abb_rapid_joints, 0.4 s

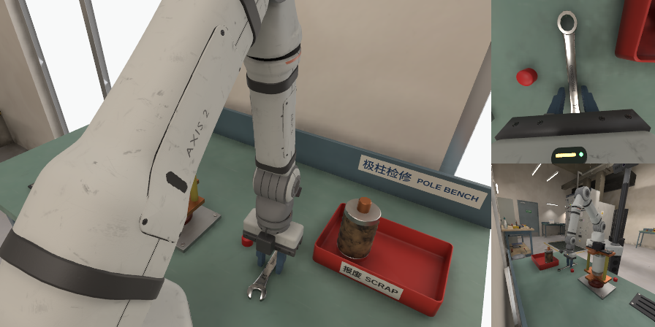R joints -45 45 123 1 12 0, 357 301 12, 0 0 -100, 70 -71 0, 31. Torso joints 526. Base. Camera 162 -135 594, 25 79 -56, 95 -30 0
MoveAbsJ [-45.3,45.5,122.8,0.5,12.0,0.0], vmax, fine, tool0;
g_MoveTo 31.2;
Set_torso [525.9];
Set_base [0.0,0.0,0.0];

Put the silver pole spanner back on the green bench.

MoveAbsJ [-45.6,43.5,123.2,0.4,13.5,-3.1], vmax, fine, tool0;
g_MoveTo 31.8;
